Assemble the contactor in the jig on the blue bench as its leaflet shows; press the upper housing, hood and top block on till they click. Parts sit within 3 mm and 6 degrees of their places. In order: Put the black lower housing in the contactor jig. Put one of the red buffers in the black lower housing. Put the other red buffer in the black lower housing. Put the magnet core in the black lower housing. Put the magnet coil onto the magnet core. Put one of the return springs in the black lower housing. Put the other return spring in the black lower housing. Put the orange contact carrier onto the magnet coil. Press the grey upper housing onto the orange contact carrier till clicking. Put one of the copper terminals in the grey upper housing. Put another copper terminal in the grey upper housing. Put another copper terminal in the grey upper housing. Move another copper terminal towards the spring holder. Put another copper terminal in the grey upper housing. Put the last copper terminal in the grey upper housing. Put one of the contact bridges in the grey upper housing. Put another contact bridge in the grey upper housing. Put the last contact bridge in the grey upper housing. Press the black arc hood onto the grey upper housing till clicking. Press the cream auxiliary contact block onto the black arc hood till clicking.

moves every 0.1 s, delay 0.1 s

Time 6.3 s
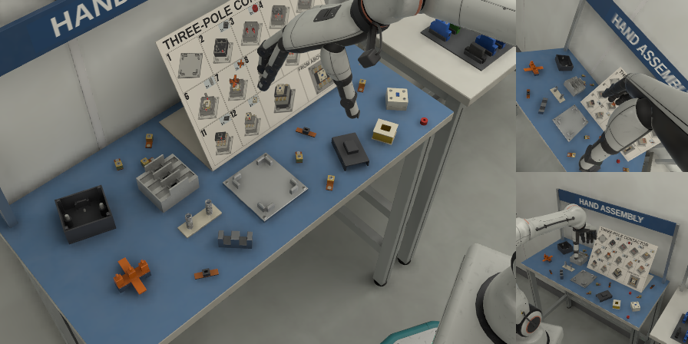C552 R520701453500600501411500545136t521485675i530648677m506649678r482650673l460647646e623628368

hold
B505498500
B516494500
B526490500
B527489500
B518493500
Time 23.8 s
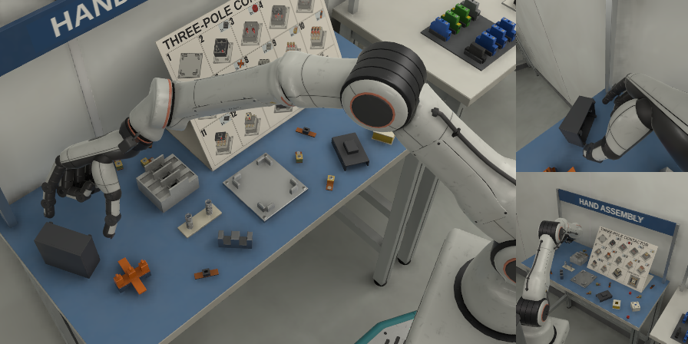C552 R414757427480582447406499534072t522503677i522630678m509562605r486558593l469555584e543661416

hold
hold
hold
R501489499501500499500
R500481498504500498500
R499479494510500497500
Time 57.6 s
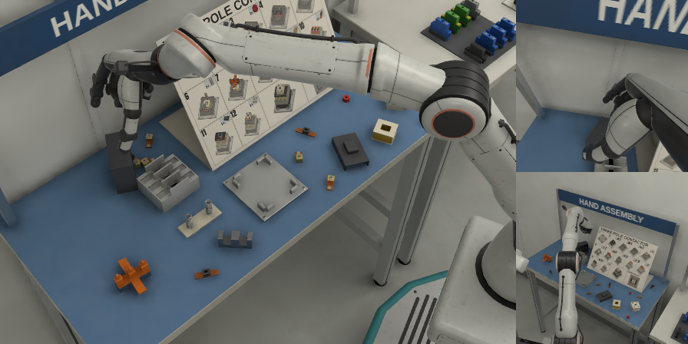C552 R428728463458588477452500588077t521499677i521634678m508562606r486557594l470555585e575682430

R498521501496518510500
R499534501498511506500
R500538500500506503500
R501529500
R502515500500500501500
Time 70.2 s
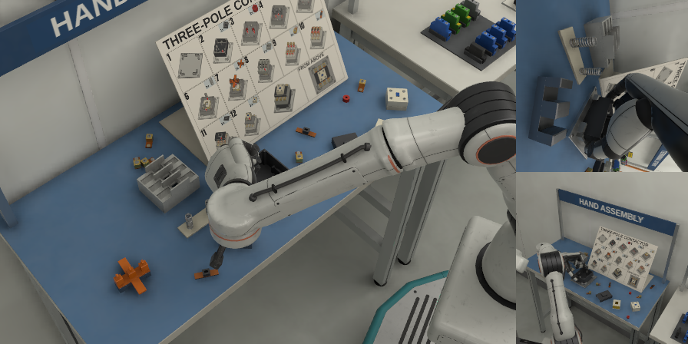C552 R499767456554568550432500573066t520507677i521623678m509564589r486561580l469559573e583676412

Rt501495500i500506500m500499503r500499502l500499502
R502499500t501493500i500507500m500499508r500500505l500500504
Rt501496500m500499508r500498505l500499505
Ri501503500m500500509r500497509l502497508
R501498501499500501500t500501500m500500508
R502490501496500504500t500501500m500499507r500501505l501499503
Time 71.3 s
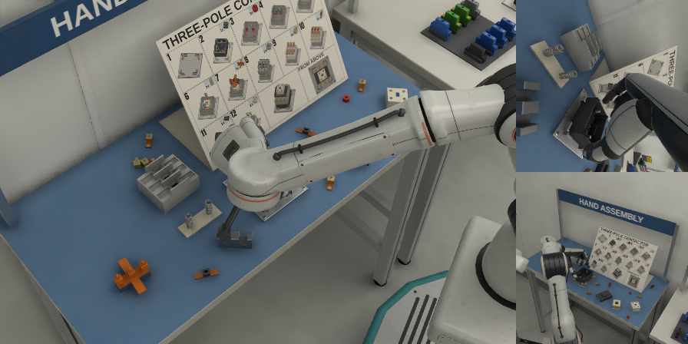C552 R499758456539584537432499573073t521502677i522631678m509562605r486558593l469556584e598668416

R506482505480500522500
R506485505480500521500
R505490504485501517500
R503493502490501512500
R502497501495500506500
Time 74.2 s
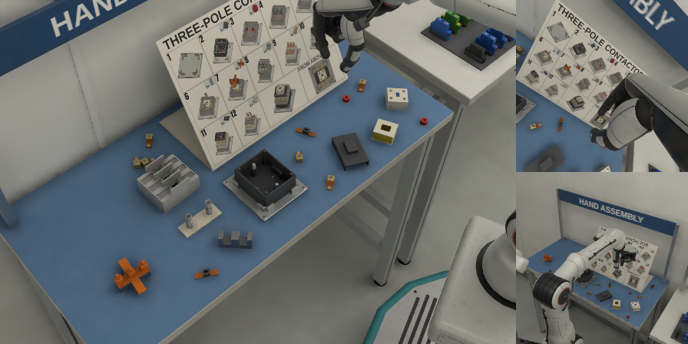C552 R540726508499600500431499573016t521539677i522591678m509562605r486558593l469556584e637662412

R529505537t501508498i502487497m500500497r500500498l501500498
R522521529501500499500t500503500i500499500m499500500r500499501l501500500
R513535516t500507499i500495499m500500499r500500499l501500499
R506540506t499497501i498507501m500500502r500500502l500500501
R502543501t500499501i499504501r500500501
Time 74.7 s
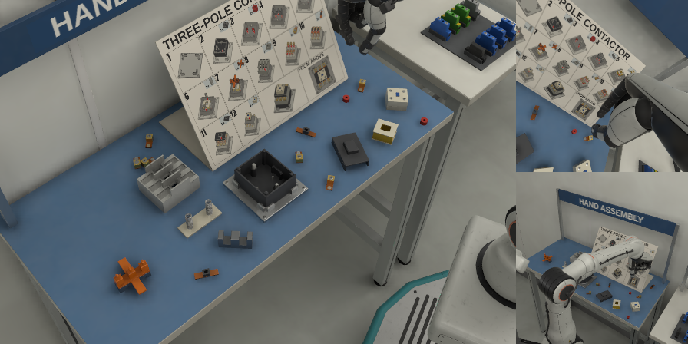C552 R552735524500600499431500572004t522547676i523583677m509562604r486557593l470556584e632662416

R500544499
R499544498
R500541498
R500531499
R500521499
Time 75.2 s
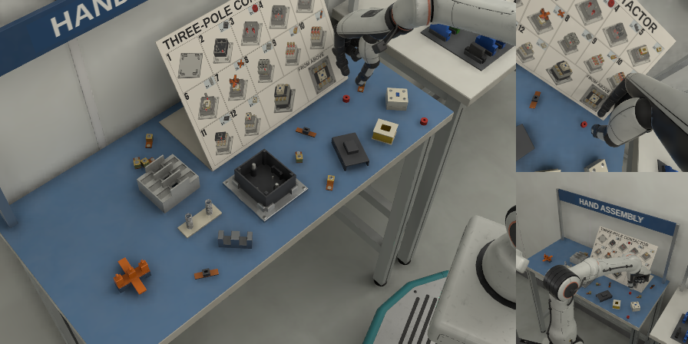C552 R552759524500600500431500573009t522545677i522588678m509562606r486557594l469556584e629662421

R500511499
hold
hold
hold
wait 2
R499499499
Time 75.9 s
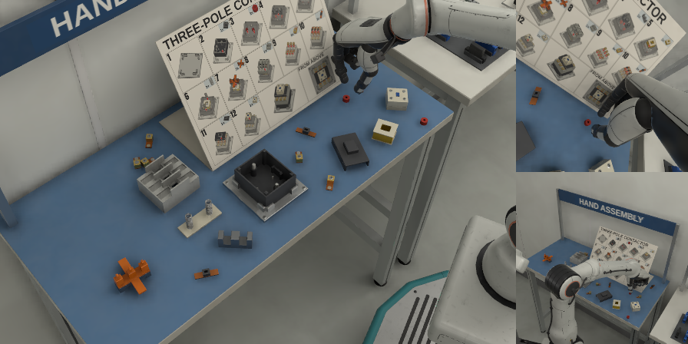C552 R552762524500600500431500573009t522545677i522588678m509562606r486557594l469556584e629662421

hold
hold
hold
R498504497
R495510494
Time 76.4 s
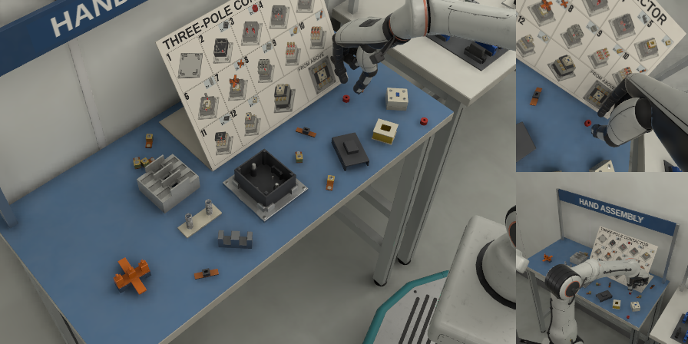C552 R551762524500600500431500573009t522545677i522588678m509562606r486557594l469556584e629662421

R495513494
R498513496
R500513498
R500511500
R500506500
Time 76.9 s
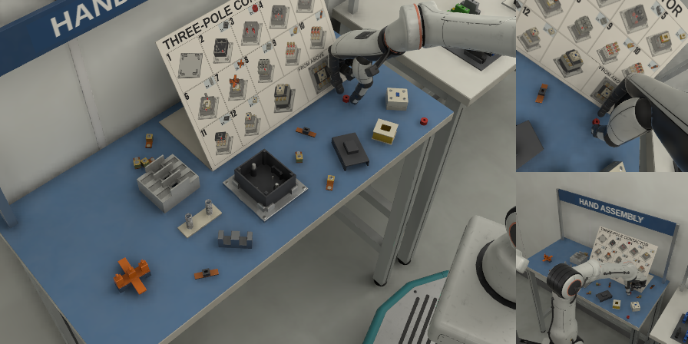C552 R550769522500600500431500573009t522545677i522588678m509562606r486557594l469556584e628662423

hold
R501500499
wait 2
Ri500501500
Rt500506500i501494500
hold
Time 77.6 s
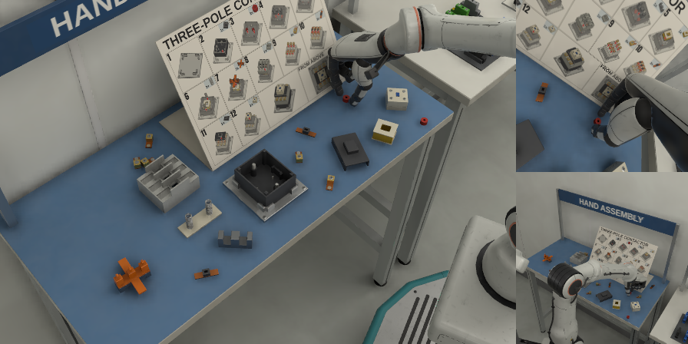C552 R550770522500600500431500573009t522545677i522588678m509562606r486557594l469556584e627662423

Rt500506500
Rt500505500i501494500
Rt500501499i500497499m500500499r500500499
Ri500498499m500500498r500500498l501500499
Rt500501499
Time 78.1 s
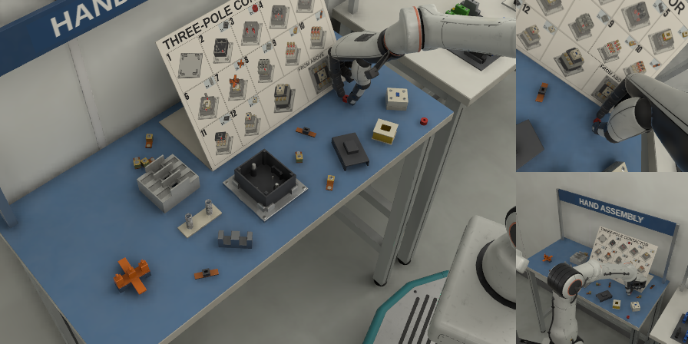C552 R550770522500600500431500573000t522550677i523582679m509562606r486557594l469556584e627662423

Rm500500498
Rr500500499l500500499
R500499500
R500495500
R500490500
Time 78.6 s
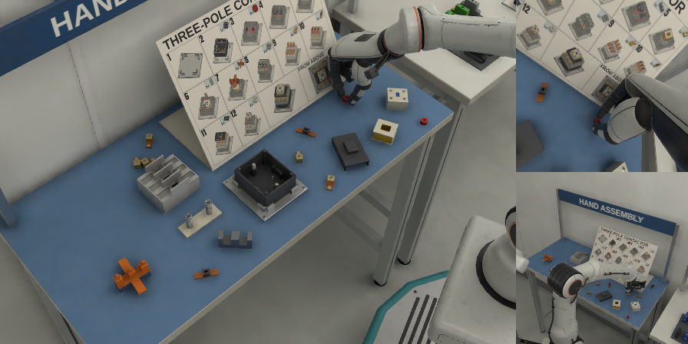C552 R549770522500600500431500573001t522550677i523582678m509562603r486557592l470556583e627662423

R501487500
R501486500
R500489500
hold
hold
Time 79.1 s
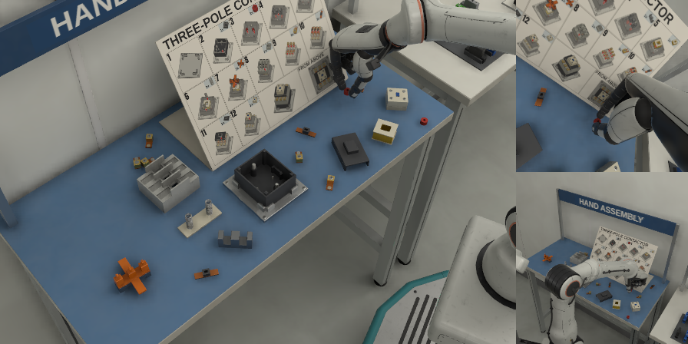C552 R550764522500600500431500573001t522550677i523582678m509562603r486557592l470556583e629662421

hold
hold
R496495494
R490491486
R481488474
R473489462500500499500
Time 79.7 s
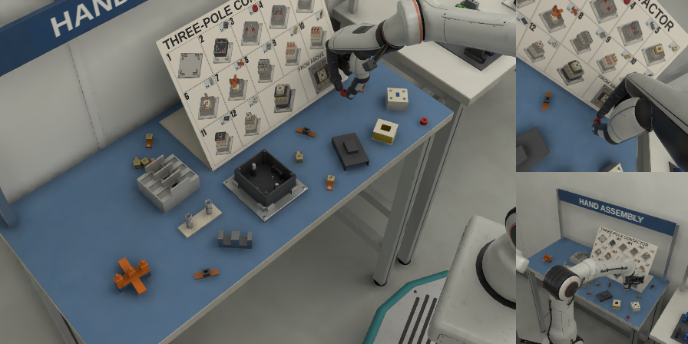C552 R546762518500600500431500573001t522550677i523582678m509562603r486557592l470556583e630662420

R467488454499500499500
R464488451
R463488451499500500500
R464489451498500499500
R463489450
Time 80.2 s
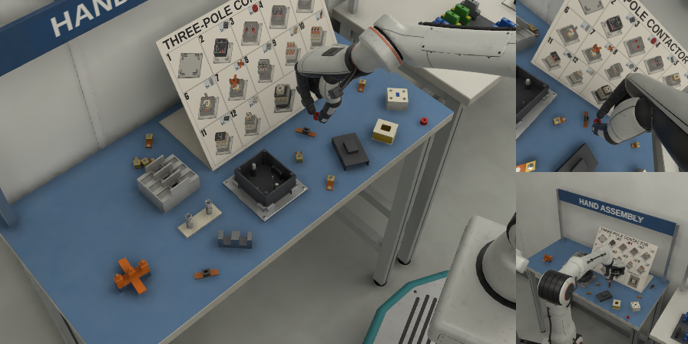C552 R528756493501600500432501573001t522550677i523582678m509562603r486557592l470556583e634662415

R464490451498500500500
R465490452498501500500
R467493455
R474502464
R483513476
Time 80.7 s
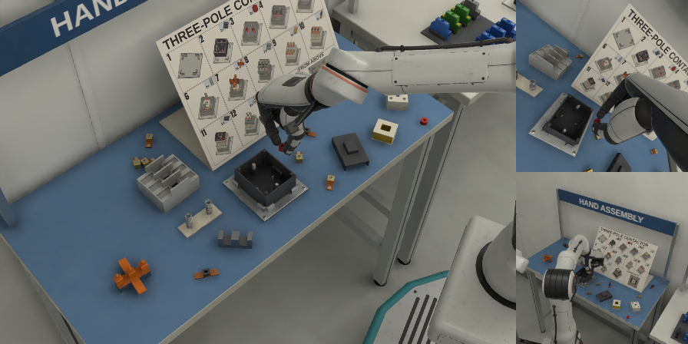C552 R509751467502600499433502574001t522550677i523582678m509562603r486557592l470556583e631662418

R492521489
R498525497
R501523501
R501518501
R501509500
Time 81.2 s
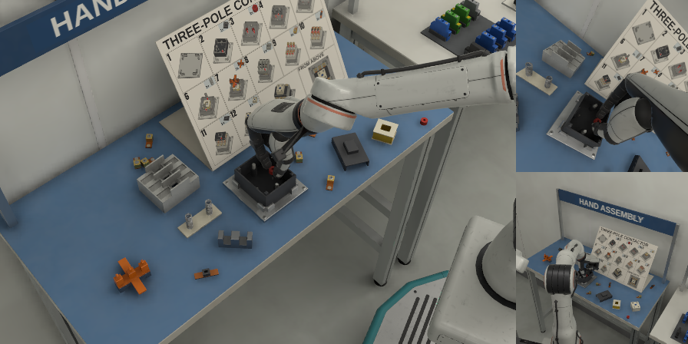C552 R505762462503600498433503574001t522550677i523582678m509562603r486557592l470556583e625662419

R502503500
hold
hold
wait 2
R500501501
R500503501499500500500
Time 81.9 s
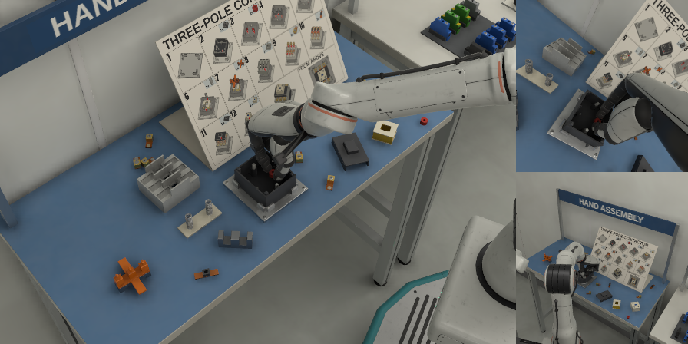C552 R506764462502600498433503574001t522550677i523582678m509562603r486557592l470556583e624662419

R500504500
R501504500
hold
hold
hold
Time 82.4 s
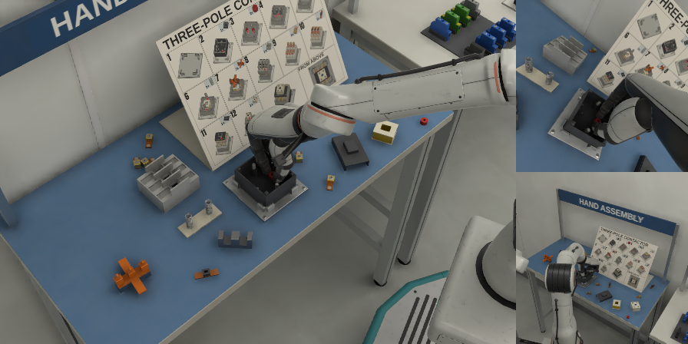C552 R505766462502600497433504574001t522550677i523582678m509562603r486557592l470556583e623662420

hold
hold
R501500501
hold
hold
hold
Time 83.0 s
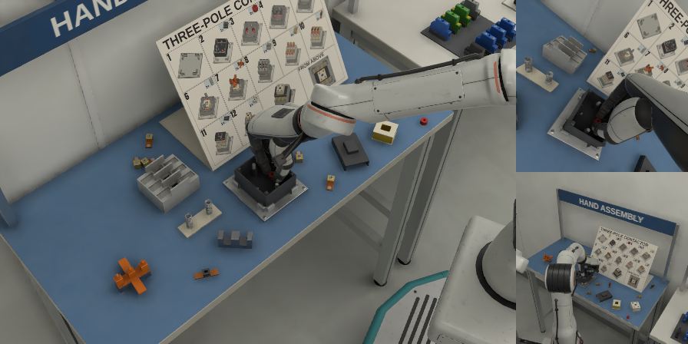C552 R505766462502600497433504574001t522550677i523582678m509562603r486557592l470556583e623662420

Rt500501500
Rt499500500i500499500
Rt500499500i500501500
Rt500498500i500502500
Rt500497500i500503500
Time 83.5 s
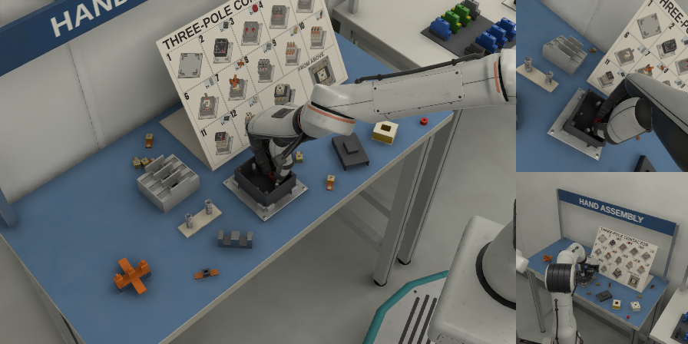C552 R505766462502600497433504574002t522549677i523582678m509562603r486557592l470556583e623662420

Rt500497500i500504500
Rt499497500i499503500
Rt500498500
Rt500499500i499503500
hold
R501495501i499504501
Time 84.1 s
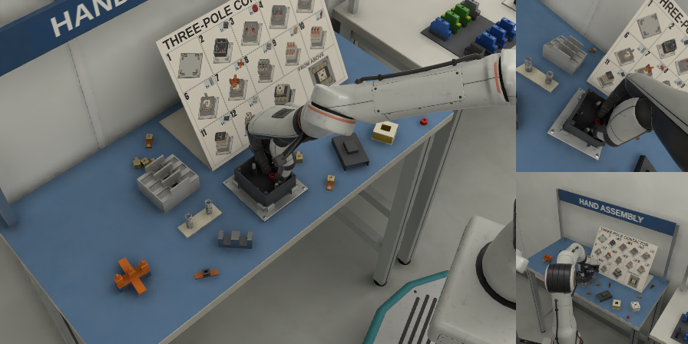C552 R506766462502600497433504574007t522545677i522584678m509562603r486557592l470556583e623662420

R501487501
R501479500t500501500i499504501
R501473500i500501500m500500501r500500501l500500501
R501473500501500501500t499501500i500499500m500500502
R501478500503500502500r500500502l500500502
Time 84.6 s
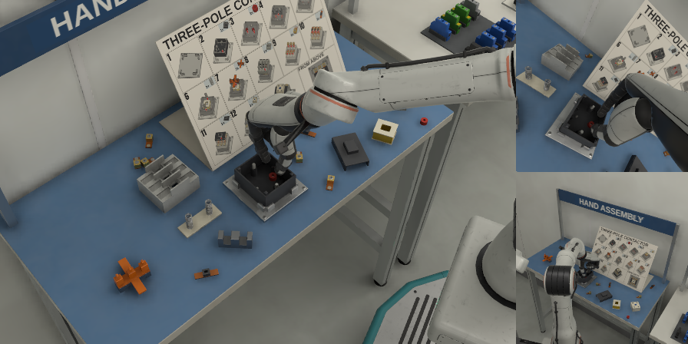C552 R506757462502600497433503574008t522546677i522588679m509562604r486557592l470556583e626662419

R501485499
R501494500501500501500
hold
hold
R501499500
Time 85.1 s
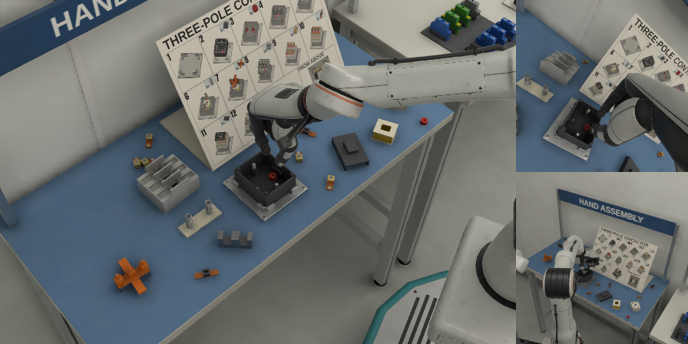C552 R506752462499600500432499574007t521546677i522587679m509562605r486557594l469556585e630662418

R504498503500499500500t500499500i500502500
R510495507500497500500
R521496516500494500500
R534499527500491500500
R541502533499489500500
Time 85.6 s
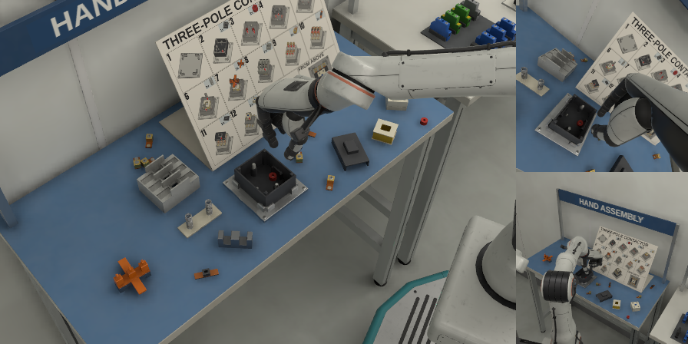C552 R512751467500600501428500569009t521545677i522588679m509562605r486557594l469556585e634662417

R540502532499489500500
R538502531500490500500
R538503528501491500500
R539504526501491500500
R541504525500490499500
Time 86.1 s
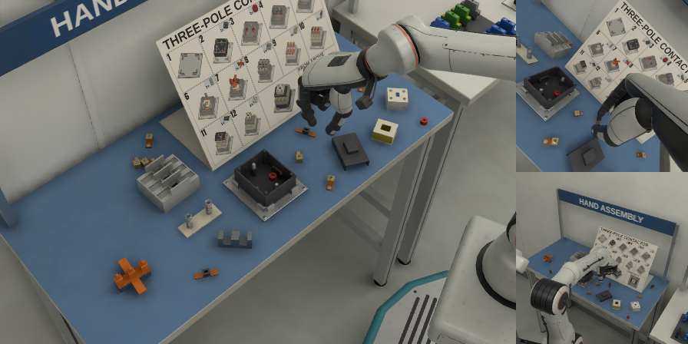C552 R534752484499600500416499554009t521545677i522588679m509562605r486557594l469556585e642663409

R543503524500489499500
R545503523500489499500
R549504521500489499500
R553506521500489499500
R557506520500488498500
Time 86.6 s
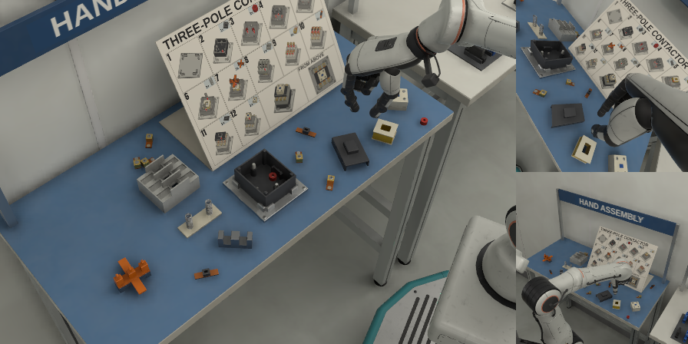C552 R558754497498600500407498535009t521545677i522588679m509562605r486557594l469556585e640663403

R560506519500487498500
R558506517499488498500
R554509516499489497500
R542513512498491497500
R524516506498494497500
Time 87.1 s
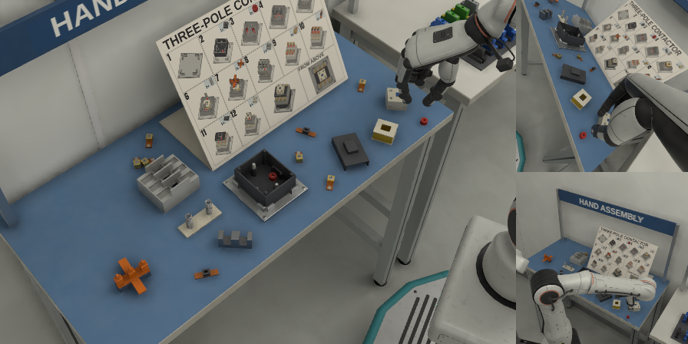C552 R589758507498600502401498515009t521545677i522588679m509562605r486557594l469556585e632662407

R510514502
hold
hold
hold
hold
